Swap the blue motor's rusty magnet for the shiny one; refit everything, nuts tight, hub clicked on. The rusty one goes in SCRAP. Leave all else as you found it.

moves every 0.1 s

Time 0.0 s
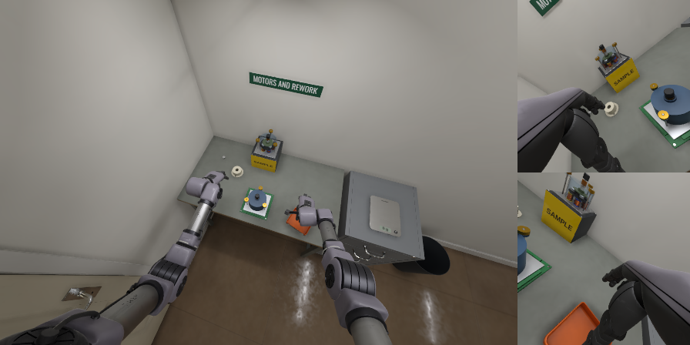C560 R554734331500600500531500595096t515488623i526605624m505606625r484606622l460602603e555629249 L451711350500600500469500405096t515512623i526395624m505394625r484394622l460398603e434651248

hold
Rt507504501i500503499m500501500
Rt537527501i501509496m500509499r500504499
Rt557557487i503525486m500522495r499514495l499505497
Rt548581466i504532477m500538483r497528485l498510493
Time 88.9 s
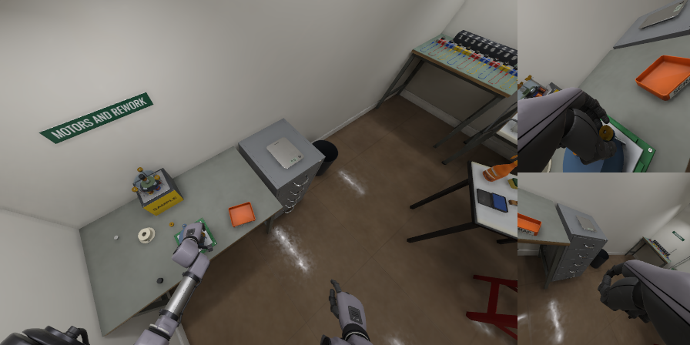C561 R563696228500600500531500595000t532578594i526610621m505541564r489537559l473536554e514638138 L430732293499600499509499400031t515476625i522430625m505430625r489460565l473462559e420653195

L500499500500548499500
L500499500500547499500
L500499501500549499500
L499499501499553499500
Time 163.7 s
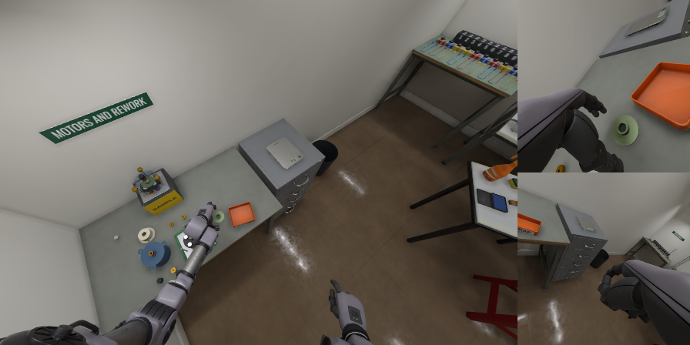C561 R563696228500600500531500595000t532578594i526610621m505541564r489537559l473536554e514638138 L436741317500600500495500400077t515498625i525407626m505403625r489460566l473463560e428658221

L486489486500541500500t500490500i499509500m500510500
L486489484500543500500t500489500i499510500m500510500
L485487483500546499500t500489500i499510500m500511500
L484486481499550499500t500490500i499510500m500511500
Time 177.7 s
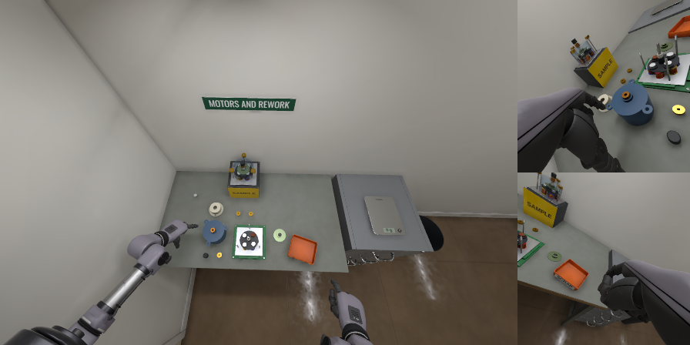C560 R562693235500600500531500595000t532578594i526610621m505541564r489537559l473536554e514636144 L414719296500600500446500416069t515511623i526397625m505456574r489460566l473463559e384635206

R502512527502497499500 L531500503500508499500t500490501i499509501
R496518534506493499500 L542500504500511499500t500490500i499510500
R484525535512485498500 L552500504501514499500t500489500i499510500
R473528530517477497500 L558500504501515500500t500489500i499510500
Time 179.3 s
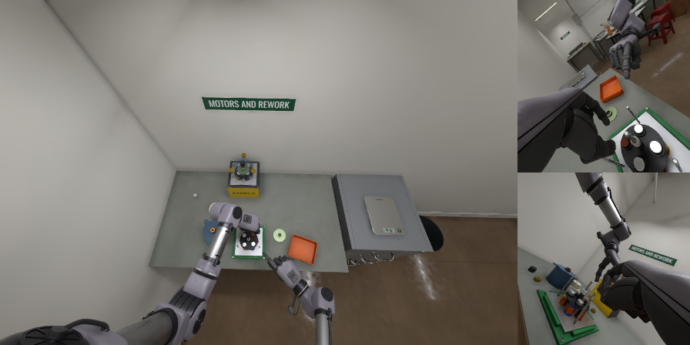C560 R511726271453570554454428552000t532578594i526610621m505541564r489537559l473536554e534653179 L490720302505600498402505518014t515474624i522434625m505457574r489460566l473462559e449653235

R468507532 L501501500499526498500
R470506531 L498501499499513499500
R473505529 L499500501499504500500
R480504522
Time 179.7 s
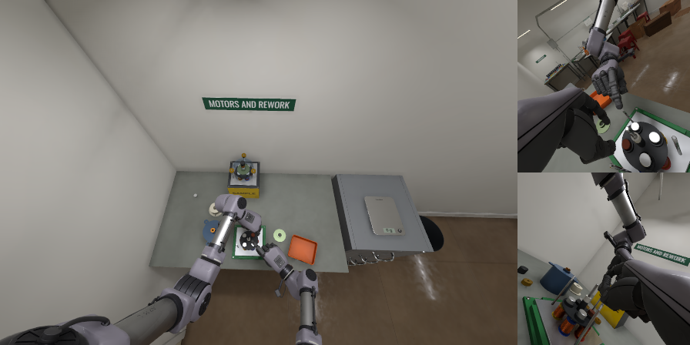C560 R499729284452569554454428552000t532578594i526610621m505541564r489537559l473536554e529654193 L490720302506600496409507541015t515474624i522433626m505457575r489460567l473462560e450652242

R487503515
R494501507
R498500502
hold
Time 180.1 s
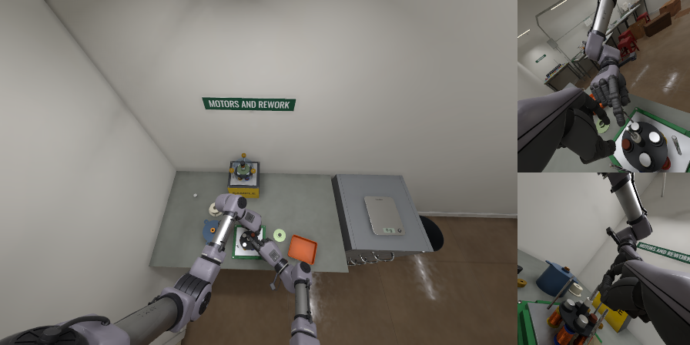C560 R495729288452569554454428552000t532578594i526610621m505541564r489537559l473536554e528653198 L490720302505600495409507541015t515474624i522433626m505457575r489460567l473462560e450652243

hold
hold
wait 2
R500505500 L500508499500501500500
R501509500 L500517498500502500500
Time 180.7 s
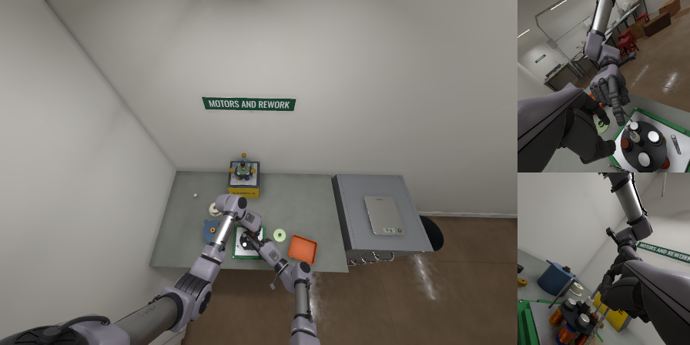C560 R495731288452570554454428552000t532578594i526610621m505541564r489537559l473536554e528653199 L490722302505600495409507542015t515474624i522433626m505457575r489460567l473462560e451652243

R501510501 L500527499
R501508501 L500533500
R500507500 L500532500
R500505500 L500525500
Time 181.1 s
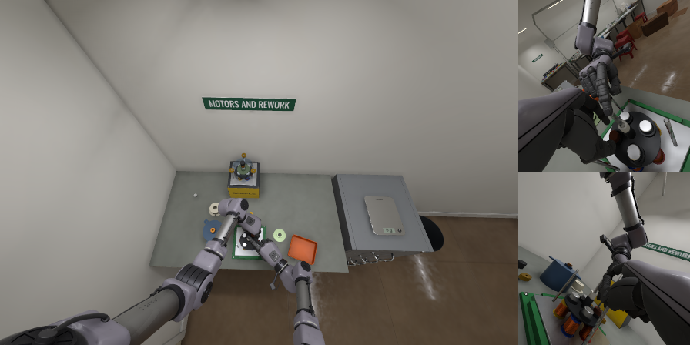C560 R495734288452569554454428552000t532578594i527611621m505541564r489537559l473536554e531653204 L490735301505600495410507542015t515474624i522433626m505456575r489460567l473462560e451650249

R500505500 L500518500
R500504500 L500512500
Ri500497501 L500506500
R499502499
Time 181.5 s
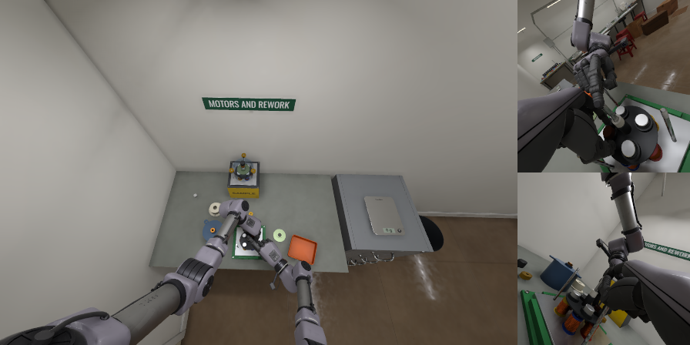C560 R495735288452569554454428552000t532578594i527613620m505541564r489537559l473536554e533653206 L490739301505600495410507542015t515474624i522433626m505456575r489460567l473462560e452649253

Ri499495502m500499500
hold
Rm500499501 Lt500498500i500503500
Ri499494503 Lt500495500i499506500
Ri499493503 Lt500495500i499506500
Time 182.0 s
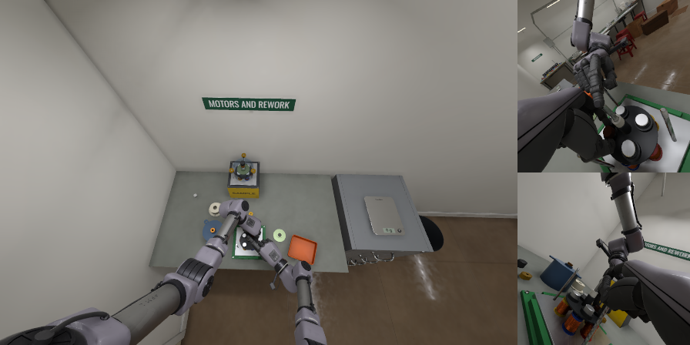C560 R495734288452569554454428552000t532578594i527613620m505540564r489537559l473536554e533653206 L490739301505600495410507542010t515471624i522436626m505456575r489460567l473462560e452649252

Lt500495500i499507499
Lt500500499i500503499
Ri499493503 Lt500494498i499509497m500500498r500500498l500500499
Ri499492503m500501500 Lm500500497r500500497l500500498
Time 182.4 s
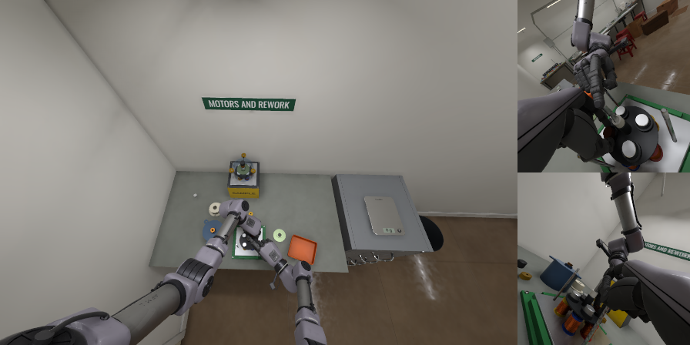C560 R495734288452569554454427552000t532578594i527613621m505540564r489537559l473536554e533653206 L491739301505600495410507542007t515470624i522439626m505456574r489460565l473462559e452649252

Lt501492498i499509497m500500497r500500497l500500497
Ri499491503 Lt501492498i499510497m500500497r500500497
Ri499491503 Lt501491498i499511496m500500497l500500498
Lt501490498i499512496m500500497r500499498l500499498
Lt502489497i499514495m500500497r500499498
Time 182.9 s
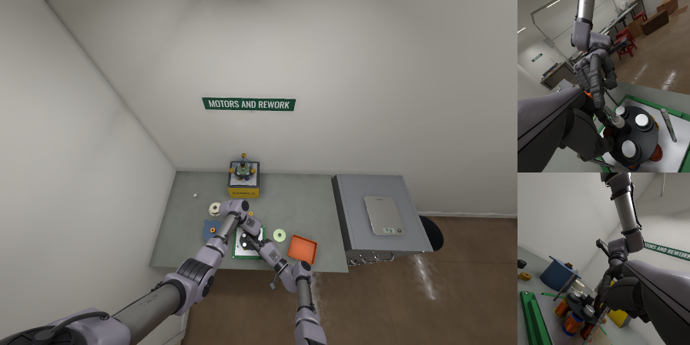C560 R495734288451569554455427552000t532578594i527612621m505541564r489537559l473536554e533653206 L491739301505600495410507542006t515469624i522439626m505456569r489460562l473462556e452649252

R500503499i499491503 Lt502488497i499515495r500499498l500499498
Lt502487496i499516494m500500498r500499498l500499498
Ri499490503 L500499500t502486496i499517494r500499498
L500498500t502485495i498518493m500499498r500499498l500500499
Ri499489503 L500497500t502484495i498519493m500499498l500500499
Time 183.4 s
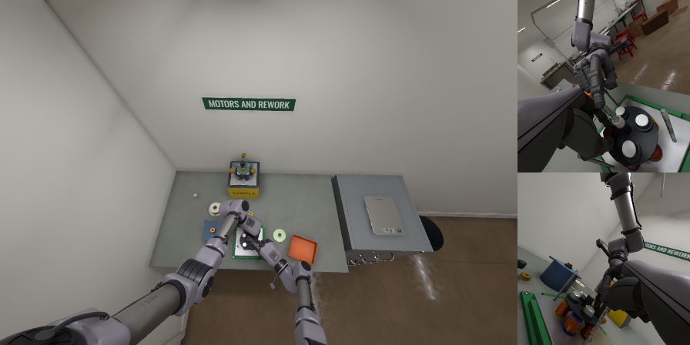C560 R495734288451569554455427551000t532578594i527612621m505541564r489537559l473536554e533653207 L490739301505600495410507542005t515468624i522440626m505456566r488458558l472461553e452649252

L500496500t502486496i499516494m500499498r500499498l500499498
Rm500499500 L500495500t503483495i499518493m500500498
Ri499489503 L500495501t503481493i498520491
L500494501t504480493i498521491m500500499r500500499
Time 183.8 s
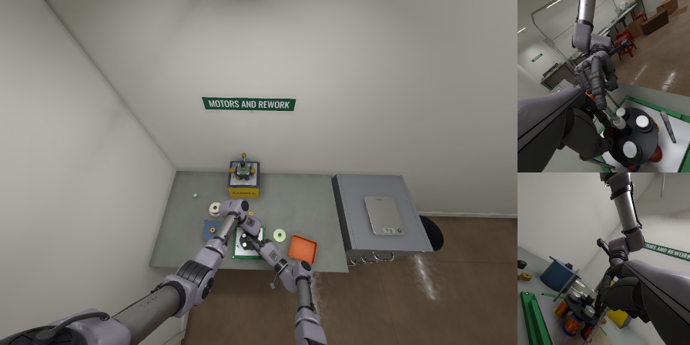C560 R495734288451568554455427551000t532578594i527611621m505540564r489537559l473536554e533653206 L490738301505600495410507542005t513468624i522440626m505455563r488457556l472460551e452649251

L500493500
Ri499488504 L500494498
hold
Rm500501500
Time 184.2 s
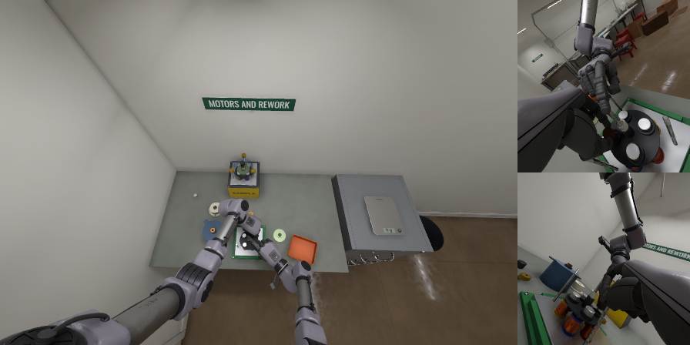C560 R495734288451568554455427551000t532578594i527611621m505540564r489537559l473536554e533653207 L491735301505600496410507542005t513468624i522441626m505455563r488457556l472460551e451650249

L500500500
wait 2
L500499500t506480493l500500499
L500497500
hold
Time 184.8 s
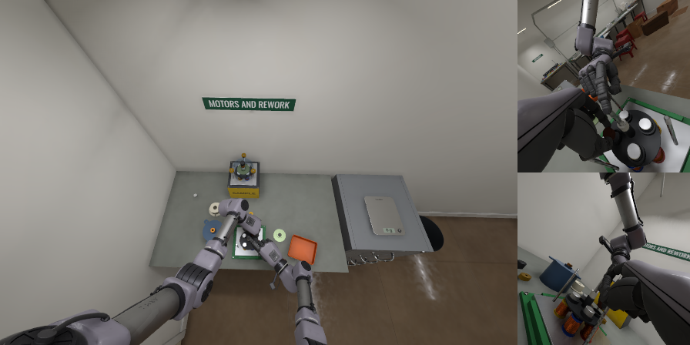C560 R495734288451568554455427551000t532578594i527611621m505541564r489537559l473536554e533653207 L491735302505600496410507542005t513468624i522441626m505455563r488457556l472460551e451650249

L500499499
hold
Ri499487504
hold
Lt507480493
R500502499 L500498499
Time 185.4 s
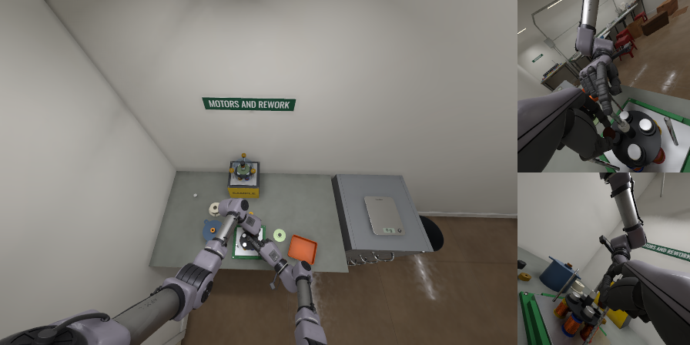C560 R495734288451568554455427551000t532578594i526610621m505541564r489537559l473536554e533653206 L491734301505600495410507542005t513468624i522441626m505455563r488457556l472460550e451650249

R501495498i499487504 L500491499
R503488495 L500483499
R514483483i499491503 L500474500
R525480472i499493502 L500469500
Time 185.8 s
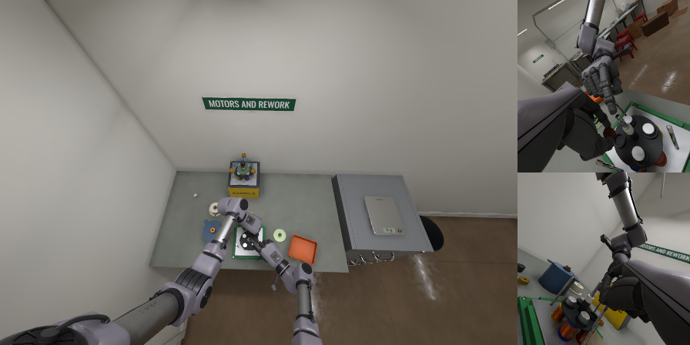C560 R497730286452569554454428552000t532578594i525599625m505541564r489537559l473536554e529654196 L490727301505600496410507542005t514468624i522440626m505455563r488457556l472460550e451651245

R534481462i501506498 L500473499
R539481457500501499500i501511496 L500479500
R542481459498504498500i501509497 L500489500
R545480461495508496500i501506498
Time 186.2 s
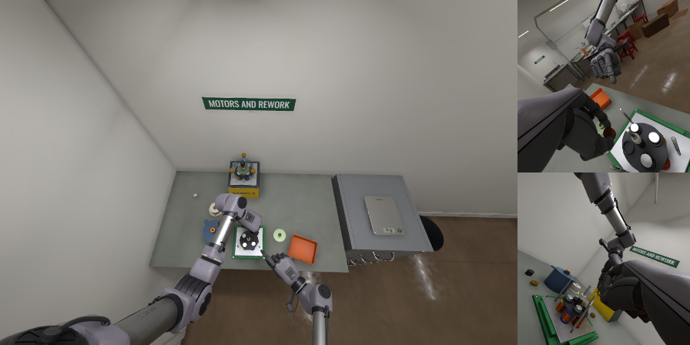C560 R513722269454571553454430554000t532578594i526607622m505541564r489537559l473536554e533652174 L490719301505600496410507542005t514468624i522440626m505455563r488457556l472460550e451652242

R546479467491515494500
R546478474487521492500
R545477482484525491500
R542478490482527491500
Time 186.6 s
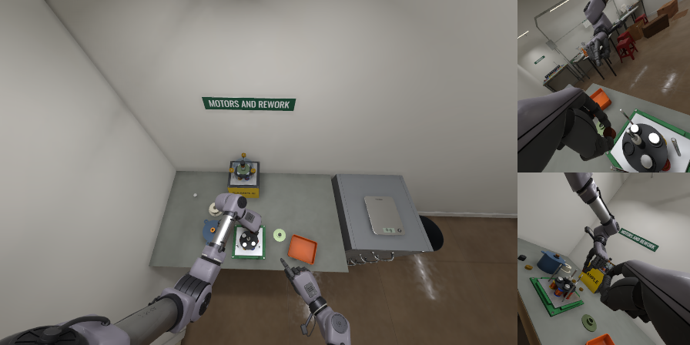C560 R532714258475584548464446576000t532578594i526610621m505541564r489537559l473536554e533645152 L490719301505600495410507542005t514468624i522440626m505455563r488457556l472460550e451652242

R542478494481529492500
R542479495480529494500
R543479494479529496500
R544476487477531498500
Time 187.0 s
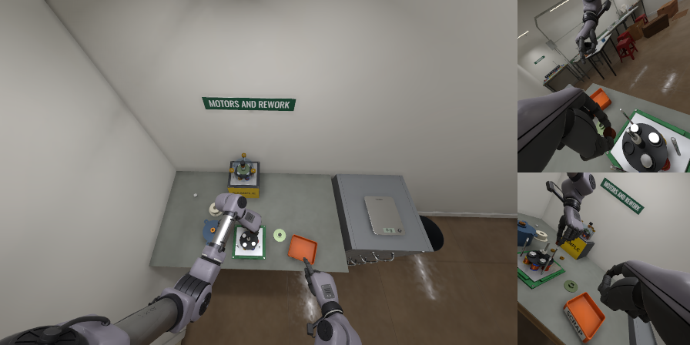C560 R550706254497596527495472596000t532578594i526610621m505541564r489537559l473536554e519641151 L490719301505600495410507542005t514468624i522440626m505455563r488457556l472460550e451652242

R542473478477531500500
R531473467481525501500
R517476461488517501500
R504484466494509500500
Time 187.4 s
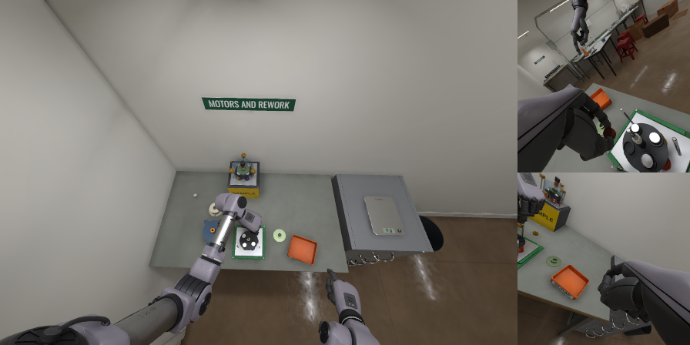C560 R563695241500600503528498596000t532578594i526610621m505541564r489537559l473536554e516639148 L491719301505600495410507542005t514468624i522440626m505455563r488457556l472460550e451652242

R498491476
R498496488
R499498495499500500500
hold
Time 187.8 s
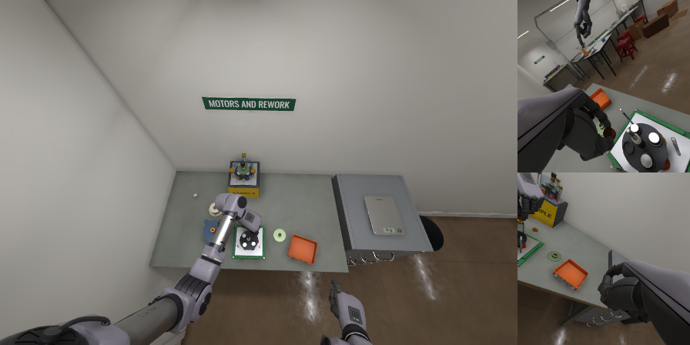C560 R562693234500600500531500595000t532578594i526610621m505541564r489537559l473536554e514635143 L490719301505600495410507542005t514468624i522440626m505455563r488457556l472460550e451652242

R500500501
hold
hold
L496499499500502500500
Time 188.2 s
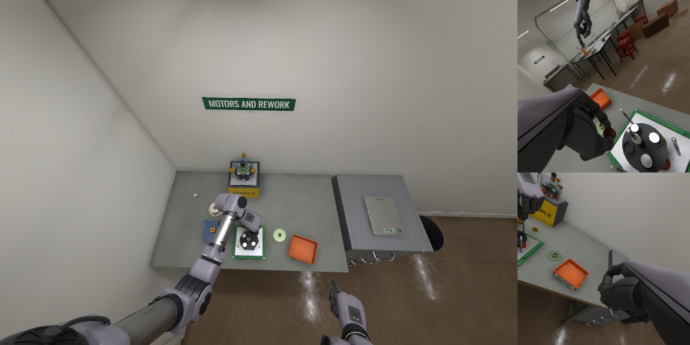C560 R562693234500600500531500595000t532578594i526610621m505541564r489537559l473536554e514635144 L490719301505600495410507542005t514468624i522440626m505455563r488457556l472460550e451652242

L490497498500505500500
L481494497500509500500
L476492496500512500500
L474491495500513500500
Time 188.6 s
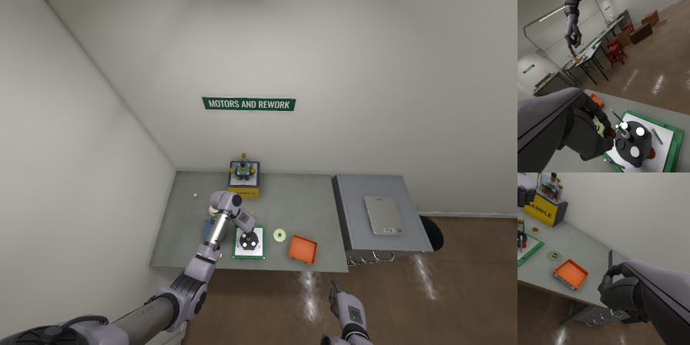C560 R562693234500600500531500595000t532578594i526610621m505541564r489537559l473536554e514635144 L484716300505600495415507553005t514468624i522440626m505455563r488457556l472460550e447652243

L475492495500512500500
L480494496499509500500
L487496498499506500500
L494497499500503500500
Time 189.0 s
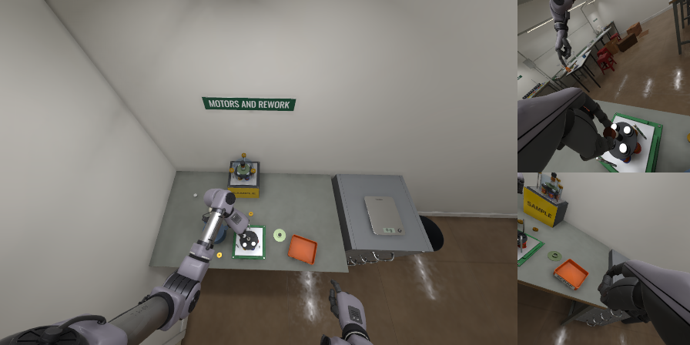C560 R562693234500600500531500595000t532578594i526610621m505541564r489537559l473536554e514635144 L475713299505600494423507564005t514468624i522440626m505455563r488457556l472460550e442653243

L498499500
hold
hold
hold
B500500495
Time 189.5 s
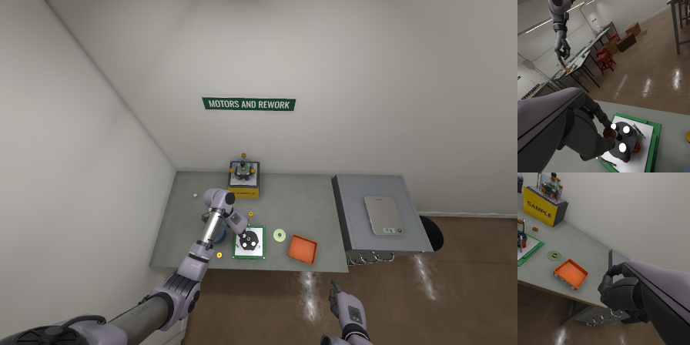C560 R562693234500600500531500595000t532578594i526610621m505541564r489537559l473536554e514635144 L475713299504600495424507564005t514468624i522440626m505455563r488457556l472460550e442653243

B500500487
B501499477
B501499467
B502499458
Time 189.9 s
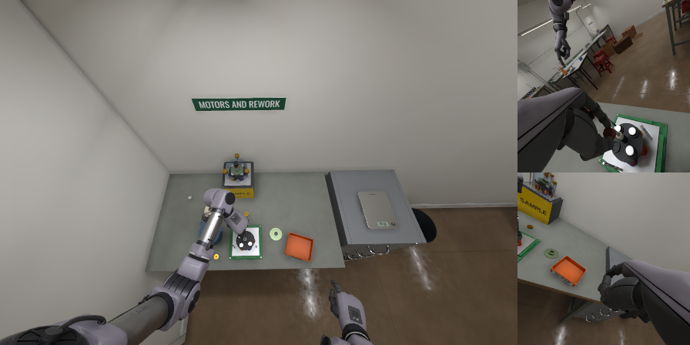C561 R562697231500600500531500595000t532578594i526610621m505541564r489537559l473536554e513640140 L475718295504600495423507564005t514468624i522440626m505455563r488457556l472460550e443657241

B502499450
B502499442
Lt507479493 B502499435
B503499428
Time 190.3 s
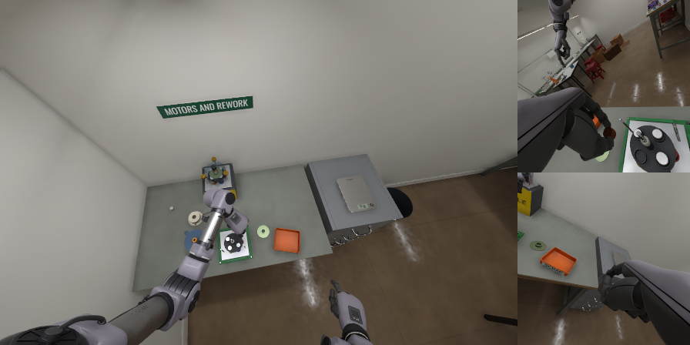C560 R565693229500600500531500595000t532578594i526610621m505541564r489537559l473536554e515635138 L478714293504600495424507564005t514468624i522440626m505455563r488457556l472460550e446653239

B503498424
B503498419
B503498417
B503498416
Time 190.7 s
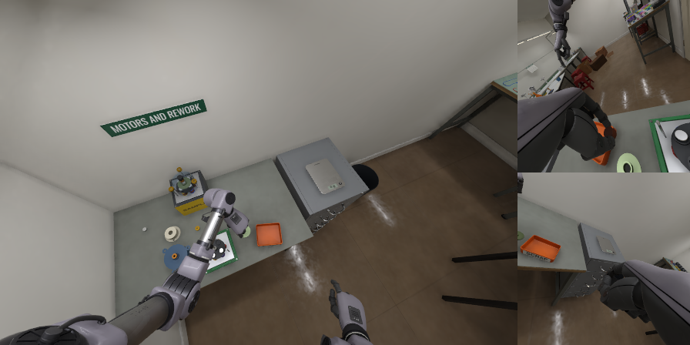C560 R567694229500600500534500594000t532578594i526610621m505541564r489537559l473536554e516637139 L482715295504600494425507566006t516469624i522440626m505455563r488457556l472460550e447654241

B503498414
B503498415
Lt503479492 B503498415
B503498420
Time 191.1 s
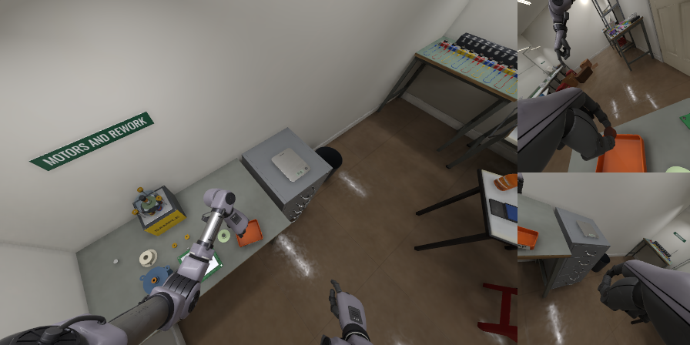C561 R568697230500600500533500594000t532578594i526610621m505541564r489537559l473536554e517640140 L482718296504600494425507566006t516469624i522440626m505455563r488457556l472460550e448657241

B503498423
B503499428
B502499434
B502499442
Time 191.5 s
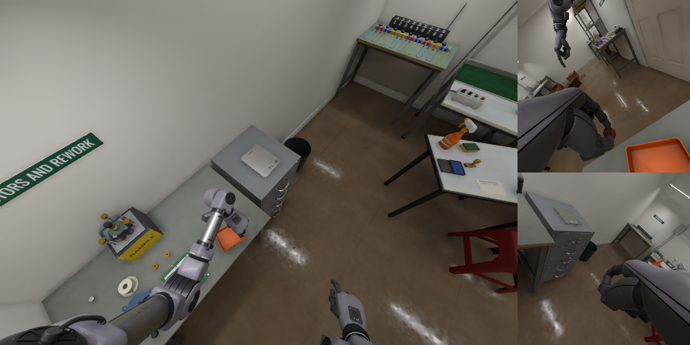C560 R559692227500600500533500594000t532578594i526610621m505541564r489537559l473536554e508635138 L473713294504600494425507566005t515468624i522440626m505455563r488457556l472460550e439652239

B502499449
B502499458
B501499466
B501499476
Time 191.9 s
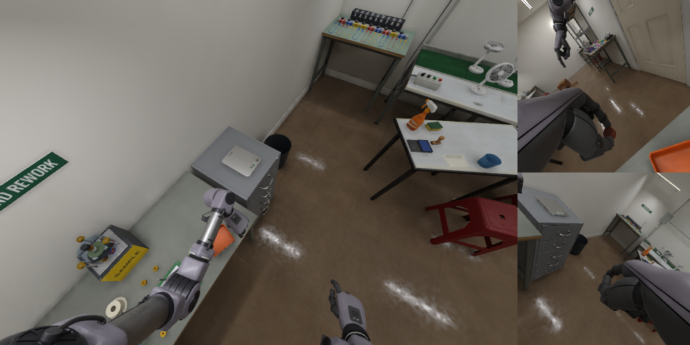C560 R565693231500600500532500595000t532578594i526610621m505541564r489537559l473536554e515636141 L478714296504600494424507565005t515468624i522440626m505455563r488457556l472460550e444653241

B500500487
hold
hold
hold
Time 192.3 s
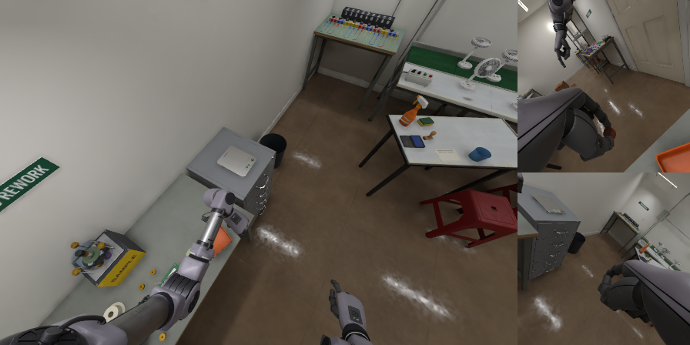C560 R567694232500600500530500595000t532578594i526610621m505541564r489537559l473536554e519636140 L479715295504600495423507563005t515468624i522440626m505455563r488457556l472460550e447654239

hold
hold
L494503499500503500500
L487508498500506500500
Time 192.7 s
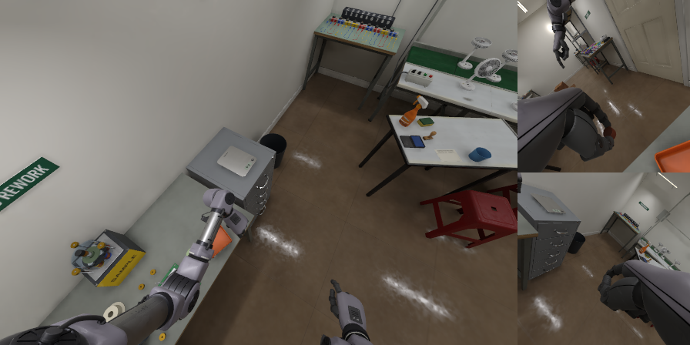C560 R567694232500600500530500595000t532578594i526610621m505541564r489537559l473536554e519636140 L477715294504600495424507565005t515468624i522440626m505455563r488457556l472460550e446654239

L477514496500511500500
L469518493500515500500
L461523492500519500500
L456526491500521500500
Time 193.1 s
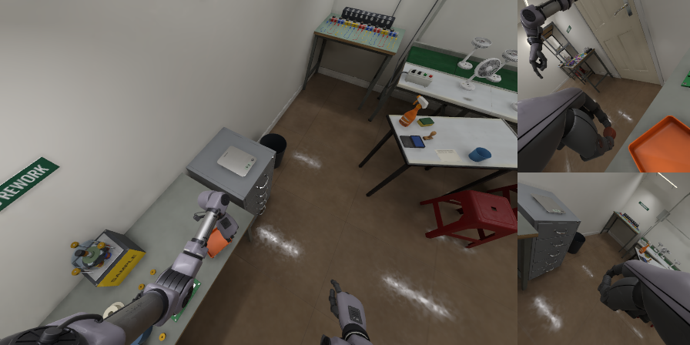C560 R567694232500600500530500595000t532578594i526610621m505541564r489537559l473536554e519636140 L464724292503600494441507581005t515468624i522440626m505455563r488457556l472460550e442653241

L457524492500520501500
L466519494500517501500
L476514496500512500500
L484509497500508500500
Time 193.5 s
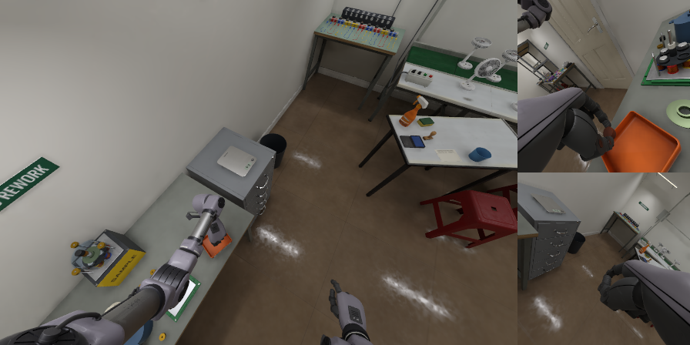C560 R567694232500600500530500595000t532578594i526610621m505541564r489537559l473536554e519636140 L450731289502600493460507591005t515468624i522440626m505455563r488457556l472460550e438653245

L492505498
hold
hold
L500499500
hold
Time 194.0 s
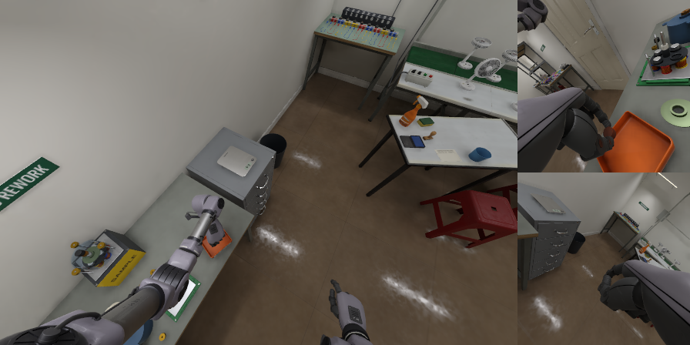C560 R567694232500600500530500595000t532578594i526610621m505541564r489537559l473536554e519636140 L449732289501600493461507592005t515468624i522440626m505455563r488457556l472460550e438653245

hold
L498508503
L495517506
L494526509
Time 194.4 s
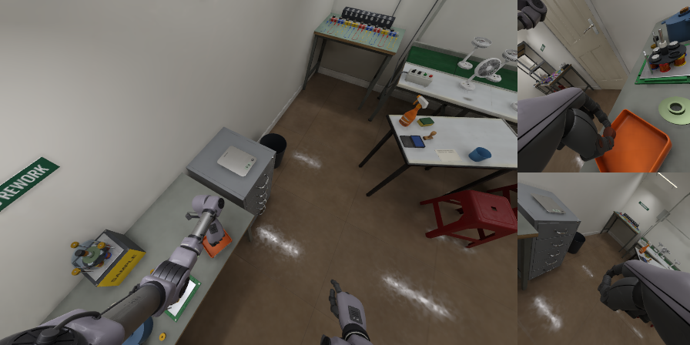C560 R567694232500600500530500595000t532578594i526610621m505541564r489537559l473536554e519636140 L448735290501600493461507592005t515468624i522440626m505455563r488457556l472460550e439652248

L495531508
L497529504
L499523501
L500515499
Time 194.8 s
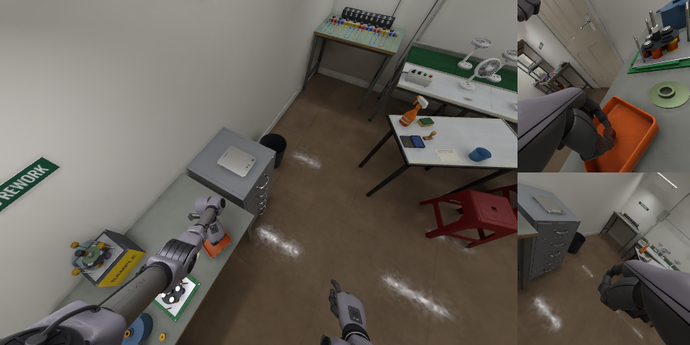C560 R567694232500600500530500595000t532578594i526610621m505541564r489537559l473536554e519636140 L447747292502600493461507592005t515468624i522440626m505455563r488457556l472460550e444645263

L500508499500501501500
hold
hold
hold
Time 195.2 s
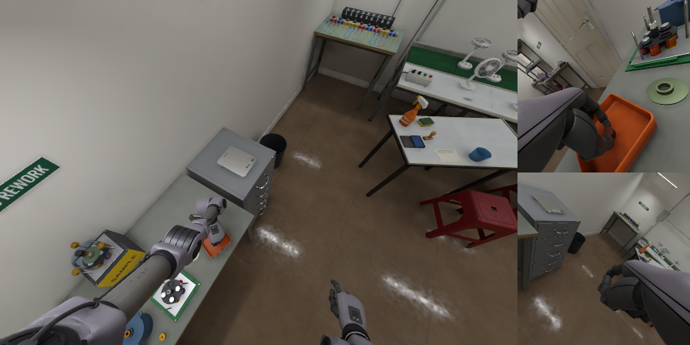C560 R567694232500600500530500595000t532578594i526610621m505541564r489537559l473536554e519636140 L447749292501600493462507592005t515468624i522440626m505455563r488457556l472460550e446641270

hold
hold
L500501496
L500501492
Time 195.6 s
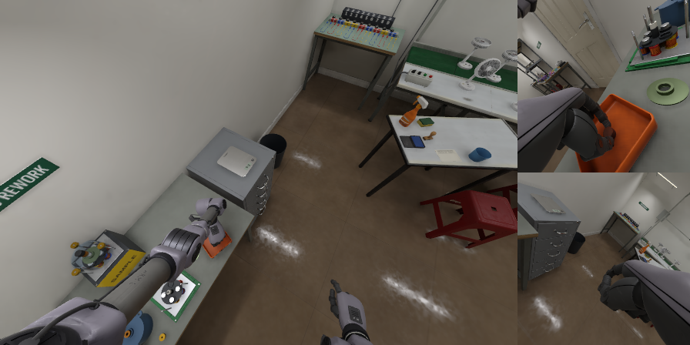C560 R567694232500600500530500595000t532578594i526610621m505541564r489537559l473536554e519636140 L447749291501600493462507592005t515468624i522440626m505455563r488457556l472460550e446642268

L500502490
L501502494
hold
hold
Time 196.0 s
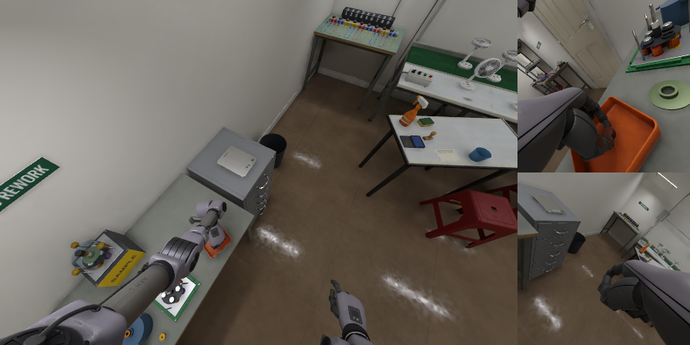C560 R567694232500600500530500595000t532578594i526610621m505541564r489537559l473536554e519636140 L447750288501600493462507592005t515468624i522440626m505455563r488457556l472460550e445645262

hold
Lt504485495i499516494
Lt501495499i499505499
Lt500501500i500499500
hold
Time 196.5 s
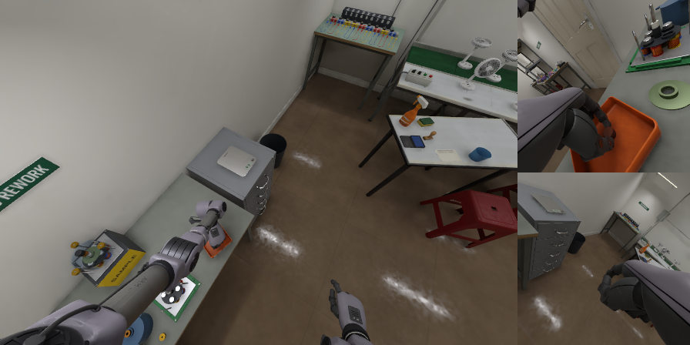C560 R567694232500600500530500595000t532578594i526610621m505541564r489537559l473536554e519636140 L447750288501600493462507592007t515469624i522439626m505455563r488457556l472460550e445645262

hold
Lt500501500i500500499
Lt500503500i500498500
Lt501506500i501492500m500501503r500501503l500501503
